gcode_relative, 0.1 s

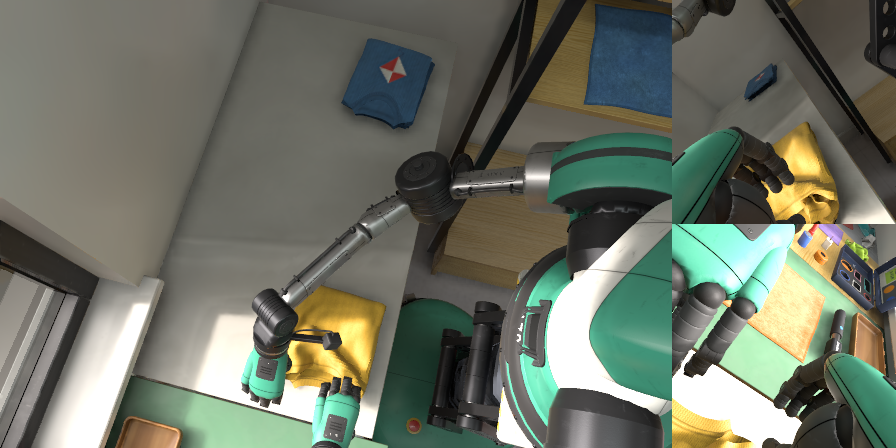R 439 127 108, -1 -7 -100, 3 100 -7, 28, tips 15 25 124, 21 68 125, 4 68 125, -12 69 122, -28 71 109. L 302 142 107, 0 -26 -96, 1 96 -26, 28, tips 15 -25 124, 21 -68 126, 4 -68 125, -12 -69 122, -27 -70 110. Base. Camera 319 168 1199, 8 -32 -94, -97 -24 0

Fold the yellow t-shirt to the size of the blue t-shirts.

T1 G91 G1 X-0.9 Y0.1 Z0.6 A0.4 B0.6 C0.0 S27.9
T2 G91 G1 X0.0 Y0.0 Z0.0 A0.0 B0.0 C0.0 S27.9
